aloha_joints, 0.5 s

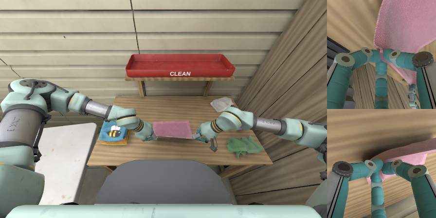R joints 65 59 -88 126 -130 69 173, 394 -183 133, 12 37 -92, 54 75 38, 0, tips 0 -6 142, 1 7 141, -9 -4 142. L joints 89 34 -119 125 -135 53 86, 396 58 134, 12 -37 -92, 99 -1 13, 0, tips 0 10 143, 5 -3 141, -6 -3 141. Torso joints 426. Base. Head 0 48. Camera 105 -1 700, 67 0 -75, 0 -100 0
[1.557, 0.596, -2.077, 2.180, -2.351, 0.932, 1.495, 0.00, 0.000, 0.010, 0.143, 0.005, -0.003, 0.141, -0.006, -0.003, 0.141, 1.132, 1.033, -1.532, 2.204, -2.263, 1.209, 3.020, 0.00, 0.000, -0.006, 0.142, 0.001, 0.007, 0.141, -0.009, -0.004, 0.142, 0.426, 0.000, 0.000, 0.000, 0.000, 0.838]

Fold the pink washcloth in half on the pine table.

[1.462, 0.598, -2.100, 2.282, -2.544, 1.002, 1.623, 0.20, 0.000, -0.016, 0.125, -0.022, 0.013, 0.115, 0.022, 0.013, 0.115, 0.863, 1.062, -1.352, 2.305, -2.412, 1.294, 3.026, 0.22, 0.000, 0.017, 0.125, -0.024, -0.014, 0.114, 0.024, -0.014, 0.114, 0.426, 0.000, 0.000, 0.000, 0.001, 0.838]
